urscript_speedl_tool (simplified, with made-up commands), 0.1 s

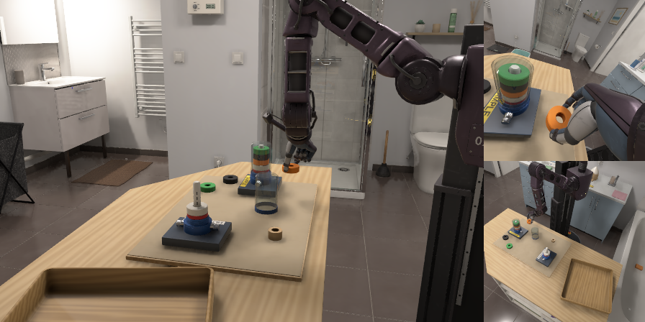R 137 351 1115, -24 95 18, 60 0 80, 25, tips 12 13 104, 13 64 105, 5 37 53, -8 35 48, -18 34 43. Base. Camera 1282, 0 29 96, 100 0 0

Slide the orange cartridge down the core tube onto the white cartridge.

speedl(in_tool([0.065, -0.193, -0.090, 0.15, 0.00, -0.49]), a=5)
rq_move(223)
set_thumb([0.010, 0.000, 0.001])
set_index([0.000, 0.000, 0.000])
set_middle([0.000, 0.009, 0.000])
set_ring([-0.009, 0.009, -0.007])
set_little([-0.003, 0.009, 0.000])
set_base([0.000, 0.000, 0.00])
